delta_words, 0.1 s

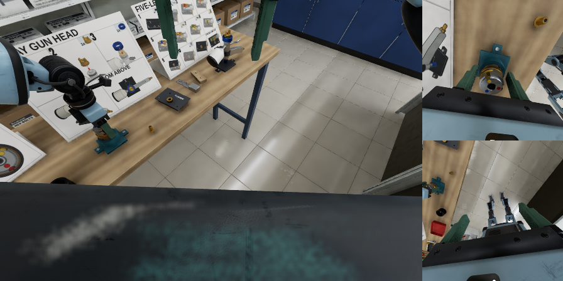R 5 135 253, 0 100 0, 100 0 -4, 110. L -355 462 359, -1 100 0, 75 0 -66, 62. Base. Camera 528, 0 83 56, 100 0 0

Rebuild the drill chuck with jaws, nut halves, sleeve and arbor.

L up 7 B500500500
